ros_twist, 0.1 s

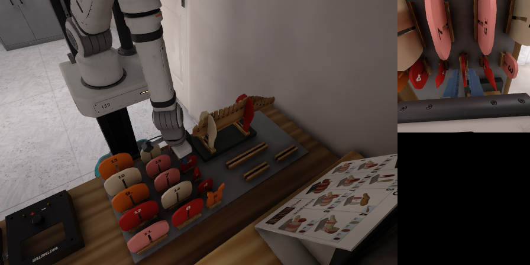R 458 106 863, 0 17 -99, -100 1 0, 17. Base. Camera 853 -107 1495, -55 38 -74, 55 84 3

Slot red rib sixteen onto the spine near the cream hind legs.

twist: {linear: {x: 0.003, y: 0.012, z: -0.056}, angular: {x: 0.00, y: 0.00, z: 0.00}}
gripper: {position: 0.024}
cmd_vel: {linear: {x: 0.000, y: 0.000}, angular: {z: 0.00}}
